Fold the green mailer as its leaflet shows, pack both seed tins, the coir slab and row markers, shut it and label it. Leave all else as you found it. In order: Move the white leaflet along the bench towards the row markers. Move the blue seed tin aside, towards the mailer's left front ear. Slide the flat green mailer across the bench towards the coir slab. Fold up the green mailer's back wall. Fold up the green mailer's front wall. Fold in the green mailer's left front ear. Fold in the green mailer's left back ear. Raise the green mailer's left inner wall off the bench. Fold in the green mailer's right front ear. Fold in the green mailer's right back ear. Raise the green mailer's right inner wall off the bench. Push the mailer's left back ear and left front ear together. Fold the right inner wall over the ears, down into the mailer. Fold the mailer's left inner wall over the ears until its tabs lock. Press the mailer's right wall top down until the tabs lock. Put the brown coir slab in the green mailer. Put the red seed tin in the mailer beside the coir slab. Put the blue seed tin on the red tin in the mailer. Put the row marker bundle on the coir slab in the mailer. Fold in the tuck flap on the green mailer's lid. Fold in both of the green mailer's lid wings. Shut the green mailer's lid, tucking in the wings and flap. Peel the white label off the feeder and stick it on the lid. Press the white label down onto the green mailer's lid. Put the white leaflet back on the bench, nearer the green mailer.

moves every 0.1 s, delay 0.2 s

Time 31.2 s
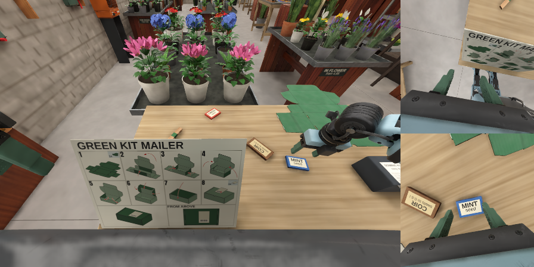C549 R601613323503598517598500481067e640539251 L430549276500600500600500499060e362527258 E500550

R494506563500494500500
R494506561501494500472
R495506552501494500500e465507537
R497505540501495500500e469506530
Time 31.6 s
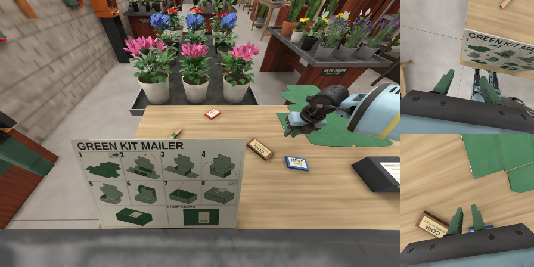C549 R599616348502599517600500490016e628541271 L430549276500600500600500499060e362527257 E500550

R498502522
R500501507 L500500499
hold
R500500500500500500500
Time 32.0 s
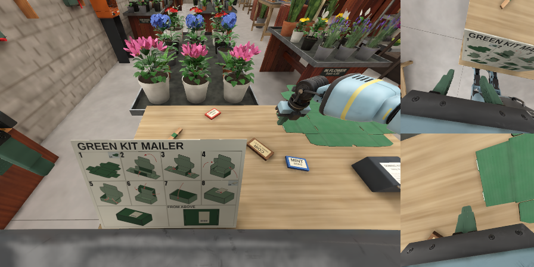C549 R597618366500599517600500497000e615543284 L430549276500600500600500499060e363527257 E500550

R500500500
hold
hold
hold
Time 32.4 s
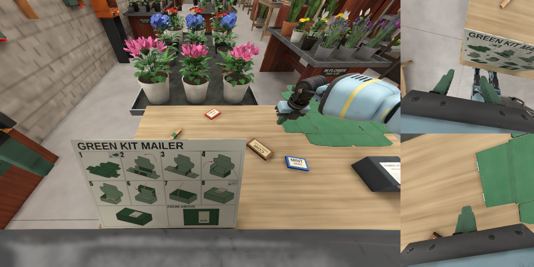C549 R597618366500598517600500497000e615543284 L430549276500600500600500499060e362527257 E500550

R501500500
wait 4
B500498500
B501495500
B502493500
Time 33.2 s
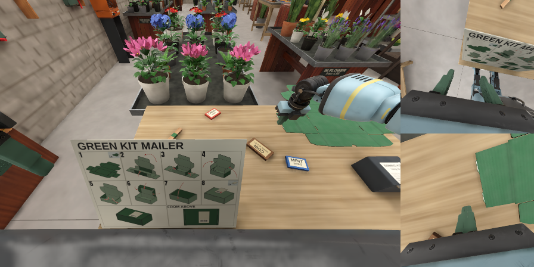C549 R598618366500598518600500497000e615543284 L430549276500600500600500499060e362527257 E500550

B503490500
B503488500
B504486501
B504483501
